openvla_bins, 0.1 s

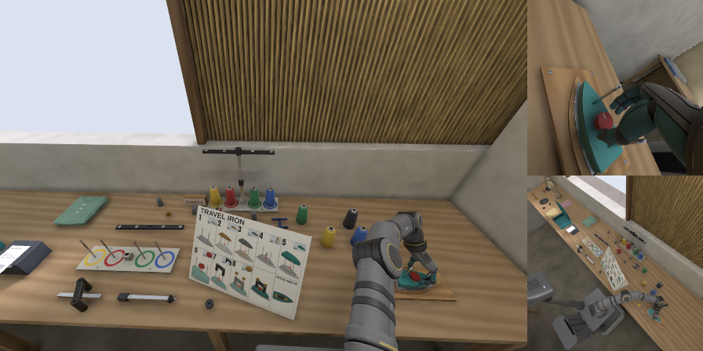R 563 358 727, 0 81 59, 50 51 -70, 38, tips 13 14 105, 17 65 105, 4 65 105. Base. Camera 1574, 0 -81 -59

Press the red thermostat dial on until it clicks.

128 128 128 128 128 128 53 128 131 128 128 125 128 128 125 128 128 128 128
